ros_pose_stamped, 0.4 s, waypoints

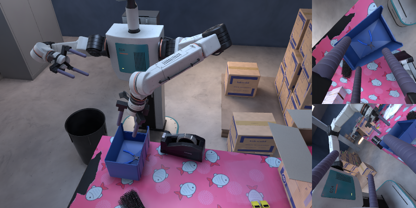R 404 -176 360, 23 96 -17, 97 -24 -3, 116. L 608 112 218, 5 -30 -95, -92 36 -16, 84. Camera 1311 404 982, -74 -18 -65, -20 98 -4
right_pose: {position: {x: 0.4036, y: -0.1759, z: 0.3598}, orientation: {x: -0.609, y: -0.463, z: -0.499, w: 0.406}}
right_gripper: {position: 0.1160}
left_pose: {position: {x: 0.6083, y: 0.1118, z: 0.2178}, orientation: {x: 0.549, y: -0.822, z: 0.140, w: 0.065}}
left_gripper: {position: 0.0840}

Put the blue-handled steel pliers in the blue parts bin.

right_pose: {position: {x: 0.4037, y: -0.1758, z: 0.3601}, orientation: {x: -0.609, y: -0.464, z: -0.500, w: 0.406}}
left_pose: {position: {x: 0.5985, y: 0.1139, z: 0.2327}, orientation: {x: 0.548, y: -0.822, z: 0.139, w: 0.066}}
left_gripper: {position: 0.1160}
